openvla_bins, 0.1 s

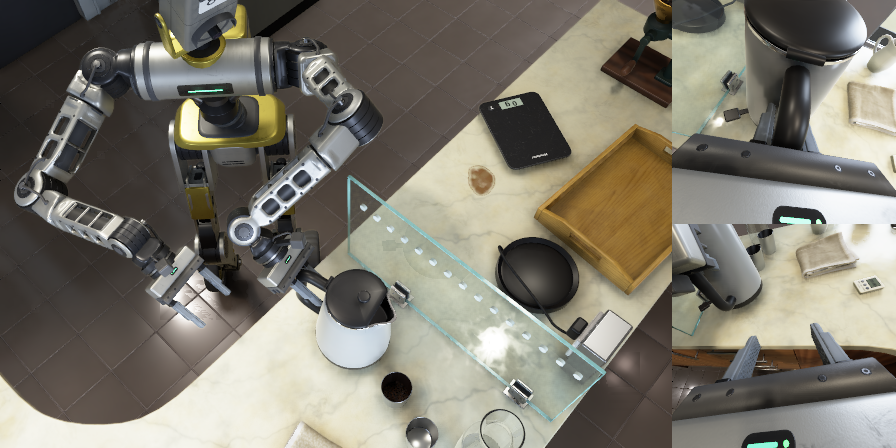R -249 164 1298, 70 66 27, -53 74 -41, 71. L -30 138 1285, 69 64 34, -50 76 -41, 23. Camera 1334, -2 -50 -86

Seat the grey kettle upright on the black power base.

128 128 128 128 128 128 166 128 129 128 127 129 128 0
